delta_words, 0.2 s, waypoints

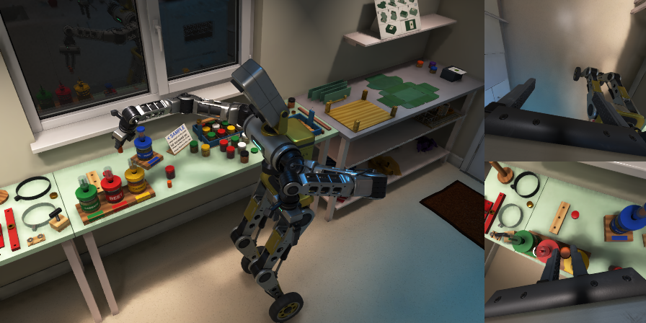R -544 1015 1402, -45 87 19, 40 0 92, 21. L 157 972 865, 0 100 0, -43 0 90, 110. Base. Camera 1307, 1 62 79, 100 -1 0

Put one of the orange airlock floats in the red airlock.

R left 27 up 10 near 38 ccw 9 tipleft 1 close 3 L right 0 B500500500
